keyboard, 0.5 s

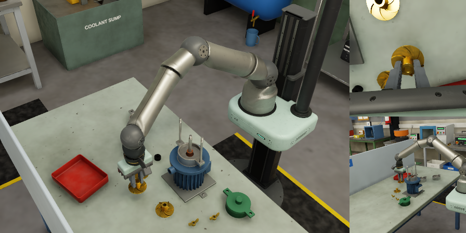R -128 1042 829, 0 100 0, -80 0 -60, 20. Base. Camera 1117, 0 66 75, 100 -1 0

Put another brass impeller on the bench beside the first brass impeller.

> a2 f42 s1 x20
